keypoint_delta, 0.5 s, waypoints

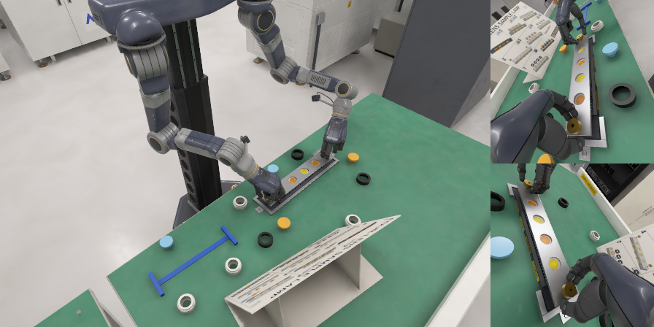R 52 858 673, 0 100 0, 99 0 -14, 34, tips 15 22 125, 24 71 125, 6 72 126, -10 40 66, -21 39 60. L 289 859 885, 0 100 0, 37 0 93, 35, tips 15 -22 124, 24 -71 125, 6 -72 125, -10 -40 66, -21 -39 60. Base. Camera 906, -2 72 69, 100 3 0

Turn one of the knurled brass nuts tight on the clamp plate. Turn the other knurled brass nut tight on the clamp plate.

R499500500507500466495499532t500500500i500500500m500500500r500500500l500500500 L500498498469501501537500496t500500500i500500500m500500500r500501500l500500500 B500500500
